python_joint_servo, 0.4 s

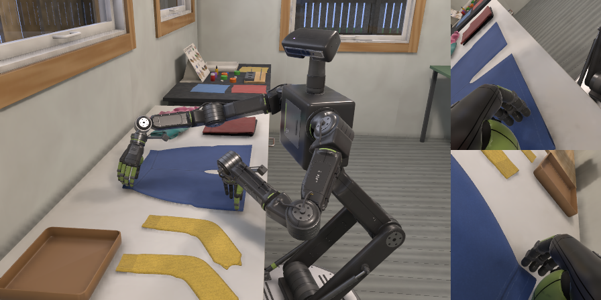R joints 75 13 -56 28 87 -66 -72, 689 -137 831, 17 -4 -98, 30 95 1, 52, tips 15 13 124, 21 80 125, 4 80 126, -12 81 122, -27 83 109. L joints 43 45 -50 121 91 -81 -46, 321 102 828, -1 -1 -100, 30 95 -1, 51, tips 15 -14 124, 21 -80 125, 4 -80 125, -12 -81 122, -28 -83 109. Torso joints 350. Base. Camera 588 1320 1534, -17 -91 -38, -98 18 0
right.servo_j([1.303, 0.221, -0.974, 0.493, 1.519, -1.145, -1.253])
right.gripper.move(0.052)
right.move_thumb(0.015, 0.013, 0.124)
right.move_index(0.021, 0.080, 0.125)
right.move_middle(0.004, 0.080, 0.126)
right.move_ring(-0.012, 0.081, 0.122)
right.move_little(-0.027, 0.083, 0.109)
left.servo_j([0.754, 0.790, -0.880, 2.105, 1.587, -1.413, -0.797])
left.gripper.move(0.051)
left.move_thumb(0.015, -0.014, 0.124)
left.move_index(0.021, -0.080, 0.125)
left.move_middle(0.004, -0.080, 0.125)
left.move_ring(-0.012, -0.081, 0.122)
left.move_little(-0.028, -0.083, 0.109)
torso.move(0.350)
base.move(0.000, 0.000, 0.000)

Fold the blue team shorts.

right.servo_j([1.293, 0.204, -0.967, 0.457, 1.519, -1.131, -1.283])
right.gripper.move(0.053)
right.move_index(0.021, 0.081, 0.125)
right.move_middle(0.004, 0.080, 0.125)
right.move_little(-0.027, 0.084, 0.109)
left.servo_j([0.733, 0.790, -0.890, 2.091, 1.568, -1.397, -0.820])
left.move_thumb(0.015, -0.013, 0.124)
left.move_middle(0.004, -0.081, 0.126)
left.move_little(-0.027, -0.083, 0.110)
